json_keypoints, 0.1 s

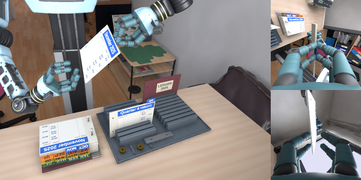R 493 26 1078, 2 81 59, 11 -59 80, 25, tips 18 -20 131, 19 20 131, -19 20 131, -19 -21 131. L 516 185 1194, -1 -83 -56, 11 -56 82, 0, tips 19 8 129, 19 -4 127, -19 -5 128, -19 6 128. Base. Camera 1111 73 1438, -77 23 -59, 25 97 6
{"right": {"points": [491.4, -70.7, 1006.9, 490.9, 39.3, 1059.9, 495.7, 13.0, 1095.7], "thumb": [18.4, -20.4, 130.6], "index": [18.6, 20.5, 131.2], "middle": [-18.6, 20.1, 131.0], "ring": [-18.6, -20.9, 130.7]}, "left": {"points": [517.3, 284.5, 1261.7, 516.8, 179.8, 1202.3, 514.5, 191.0, 1185.9], "thumb": [18.7, 7.9, 128.8], "index": [18.6, -3.7, 127.4], "middle": [-18.6, -5.1, 128.0], "ring": [-18.6, 6.4, 128.3]}, "base": [0.0, 0.0, 0.000]}

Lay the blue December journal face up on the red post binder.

{"right": {"points": [491.1, -42.0, 1002.0, 491.8, 61.2, 1066.0, 494.8, 37.1, 1094.0], "thumb": [18.4, -17.0, 130.6], "index": [18.6, 16.1, 131.2], "middle": [-18.6, 15.7, 131.0], "ring": [-18.6, -17.4, 130.8]}, "left": {"points": [517.3, 284.7, 1261.8, 516.7, 179.8, 1202.6, 514.5, 191.0, 1186.2], "thumb": [18.7, -9.4, 119.5], "index": [18.6, 23.7, 106.7], "middle": [-18.6, 23.8, 106.2], "ring": [-18.6, -25.5, 103.3]}}
